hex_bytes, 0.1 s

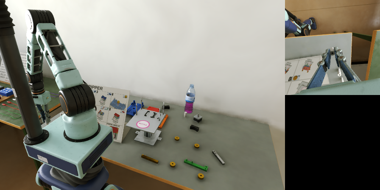R -579 664 956, 0 100 0, -97 0 23, 15. Base. Camera 743, 0 46 89, 100 0 0

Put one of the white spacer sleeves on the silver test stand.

7F86FA72C800800800F2F800800800
